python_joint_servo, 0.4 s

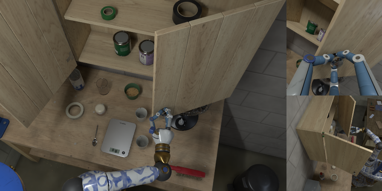R joints 35 -5 -15 113 94 73 -18, 498 -154 538, 92 38 0, 38 -92 0, 9, tips 0 -8 139, 15 8 144, -11 6 143. Torso joints 582. Camera 32 -299 1616, 41 21 -89, 44 -90 -1
arm.servo_j([0.607, -0.094, -0.258, 1.969, 1.648, 1.267, -0.321])
arm.gripper.move(0.009)
arm.move_thumb(0.000, -0.008, 0.139)
arm.move_index(0.015, 0.008, 0.144)
arm.move_middle(-0.011, 0.006, 0.143)
torso.move(0.582)

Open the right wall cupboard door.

arm.servo_j([0.729, 0.097, -0.406, 1.769, 1.592, 1.659, -0.284])
arm.gripper.move(0.015)
arm.move_thumb(0.000, 0.005, 0.134)
arm.move_index(-0.018, -0.009, 0.118)
arm.move_middle(0.020, -0.009, 0.119)
